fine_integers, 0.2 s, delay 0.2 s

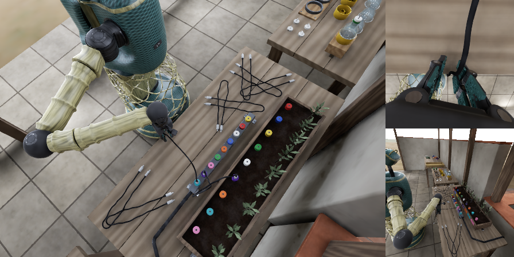R 519 -355 43, 0 -1 -100, -33 -94 0, 26. Camera 931 -605 1100, -28 30 -91, 81 59 -5
51865,-35532,4251,30905,-5325,48,2612

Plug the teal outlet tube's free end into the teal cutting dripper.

51954,-35531,3833,30916,-5325,71,13
